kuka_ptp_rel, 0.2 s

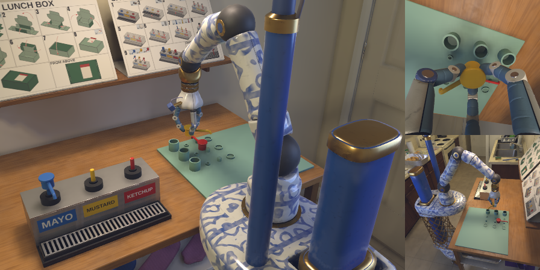R joints -7 26 -12 103 7 51 6, 516 -21 140, 1 0 -100, 97 -25 1, 25, tips 0 -20 145, 18 11 146, -17 11 146. Torso joints 577. Base. Camera -550 630 790, 73 -49 -47, -54 -84 2

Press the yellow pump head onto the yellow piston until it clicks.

PTP_REL {A1 -6.52, A2 -2.69, A3 -0.81, A4 2.26, A5 -0.33, A6 0.56, A7 13.06}
GRIP(10.3)
